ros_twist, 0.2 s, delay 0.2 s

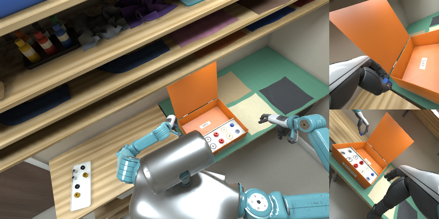R 471 -327 262, 0 0 -100, 63 78 0, 96, tips 15 -12 123, 21 106 124, 4 106 125. L 434 175 165, 18 -12 -98, -97 -20 -15, 10, tips 14 -33 124, 21 -57 125, 4 -57 125. Base. Camera -56 -77 1178, 48 29 -83, 29 -94 -16

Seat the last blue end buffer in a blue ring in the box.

right_twist: {linear: {x: 0.000, y: 0.000, z: 0.000}, angular: {x: 0.00, y: 0.00, z: 0.00}}
right_gripper: {position: 0.096}
right_thumb: {thumb_x: 0.000, thumb_y: 0.000, thumb_z: 0.000}
right_index: {index_x: 0.000, index_y: 0.000, index_z: 0.000}
right_middle: {middle_x: 0.000, middle_y: 0.000, middle_z: 0.000}
left_twist: {linear: {x: -0.003, y: -0.228, z: 0.000}, angular: {x: -0.01, y: 0.03, z: -0.23}}
left_gripper: {position: 0.000}
left_thumb: {thumb_x: 0.000, thumb_y: 0.000, thumb_z: 0.000}
left_index: {index_x: 0.000, index_y: 0.000, index_z: 0.000}
left_middle: {middle_x: 0.000, middle_y: 0.000, middle_z: 0.000}
cmd_vel: {linear: {x: 0.000, y: 0.000}, angular: {z: 0.00}}
